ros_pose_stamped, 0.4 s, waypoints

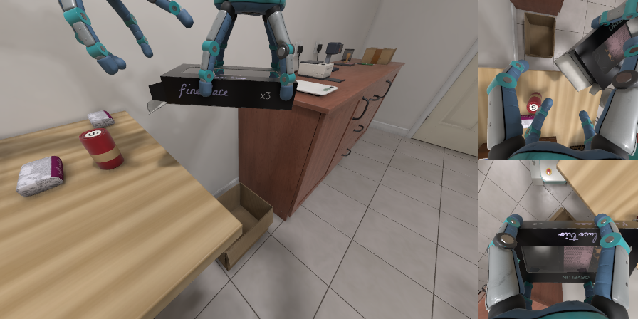R 430 3 159, 2 3 -100, 71 70 3, 126, tips 0 -72 122, 73 0 122, 0 72 122, -73 0 122. L 441 177 188, 6 -26 -96, 10 -96 26, 106, tips 0 98 105, 63 0 123, 0 -21 123, -62 0 123. Base. Camera 163 3 214, 78 3 -62, 4 -100 0
right_pose: {position: {x: 0.4299, y: 0.0027, z: 0.1586}, orientation: {x: 0.385, y: 0.923, z: 0.017, w: 0.003}}
right_gripper: {position: 0.1261}
right_thumb: {thumb_x: 0.0000, thumb_y: -0.0717, thumb_z: 0.1224}
right_index: {index_x: 0.0726, index_y: 0.0000, index_z: 0.1220}
right_middle: {middle_x: 0.0000, middle_y: 0.0723, middle_z: 0.1223}
right_ring: {ring_x: -0.0725, ring_y: 0.0000, ring_z: 0.1220}
left_pose: {position: {x: 0.4414, y: 0.1765, z: 0.1883}, orientation: {x: 0.990, y: 0.053, z: 0.026, w: 0.131}}
left_gripper: {position: 0.1059}
left_thumb: {thumb_x: 0.0000, thumb_y: 0.0979, thumb_z: 0.1054}
left_index: {index_x: 0.0627, index_y: 0.0000, index_z: 0.1234}
left_middle: {middle_x: 0.0000, middle_y: -0.0214, middle_z: 0.1231}
left_ring: {ring_x: -0.0623, ring_y: 0.0000, ring_z: 0.1233}
base: {forward: 0.0000, left: 0.0000, turn_left: 0.000}

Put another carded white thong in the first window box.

right_pose: {position: {x: 0.4366, y: 0.0344, z: 0.1591}, orientation: {x: 0.389, y: 0.921, z: 0.018, w: 0.003}}
right_gripper: {position: 0.1159}
right_thumb: {thumb_x: 0.0010, thumb_y: -0.0553, thumb_z: 0.1269}
right_index: {index_x: 0.0536, index_y: -0.0050, index_z: 0.1270}
right_middle: {middle_x: 0.0010, middle_y: 0.0517, middle_z: 0.1274}
right_ring: {ring_x: -0.0536, ring_y: -0.0050, ring_z: 0.1270}
left_pose: {position: {x: 0.4859, y: 0.2651, z: 0.1614}, orientation: {x: 0.977, y: 0.171, z: 0.037, w: 0.120}}
left_gripper: {position: 0.1061}
left_thumb: {thumb_x: 0.0000, thumb_y: 0.0980, thumb_z: 0.1053}
left_index: {index_x: 0.0626, index_y: 0.0000, index_z: 0.1232}
left_middle: {middle_x: 0.0000, middle_y: -0.0212, middle_z: 0.1229}
left_ring: {ring_x: -0.0627, ring_y: 0.0000, ring_z: 0.1232}
base: {forward: 0.0000, left: 0.0000, turn_left: 0.001}
